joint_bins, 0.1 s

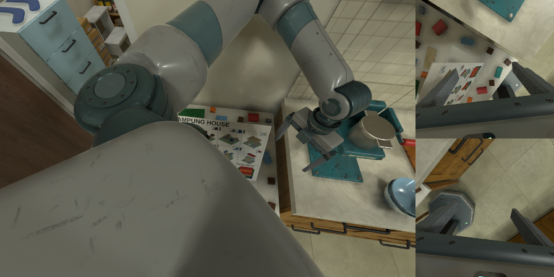R joints 117 64 -138 130 84 -65 63, 443 -360 310, 0 0 -100, 0 -100 0, 128. L joints 97 32 -114 125 83 -70 93, 469 124 294, 0 0 -100, 0 -100 0, 128. Torso joints 865. Base. Head 60 60. Camera 89 56 833, 25 43 -87, 86 -51 0

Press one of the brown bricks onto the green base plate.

128 128 128 128 128 128 128 255 128 128 128 128 128 128 128 255 128 128 128 128 128 128
